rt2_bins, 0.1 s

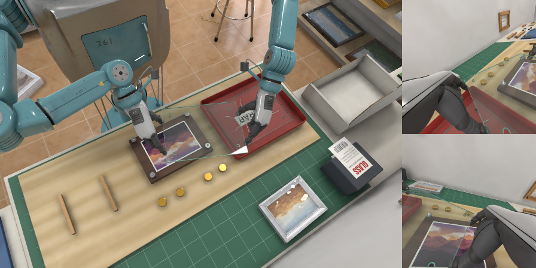R 449 -18 77, 19 37 -91, 93 -37 4, 63, tips 16 -8 122, 15 96 126, 6 43 75. L 542 216 78, -12 -39 -91, -93 37 -4, 64, tips 16 8 123, 15 -97 126, 6 -44 74. Base. Camera 770 -123 768, -36 28 -89, 51 86 6

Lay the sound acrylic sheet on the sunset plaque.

0 131 116 128 131 127 139 92 128 128 128 128 128 128 128 128 128 120 119 127 125 129 139 88 128 128 128 128 128 128 128 128 128 128 128 128
